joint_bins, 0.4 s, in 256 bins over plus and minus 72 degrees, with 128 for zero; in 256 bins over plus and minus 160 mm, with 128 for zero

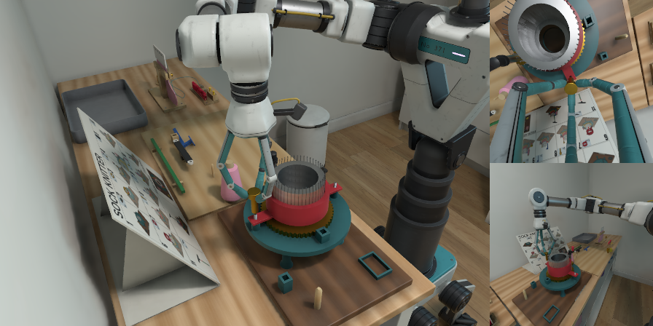R joints 110 25 -93 83 -79 94 -152, 575 -19 180, 0 1 -100, 86 50 1, 20, tips 0 -17 198, 14 8 199, -14 9 198. Torso joints 254. Base. Camera 863 452 648, -41 -70 -58, -85 53 -5

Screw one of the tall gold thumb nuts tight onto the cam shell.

127 128 127 129 126 127 129 7 128 128 128 128 128 128 128 128 128 128 128 128 128
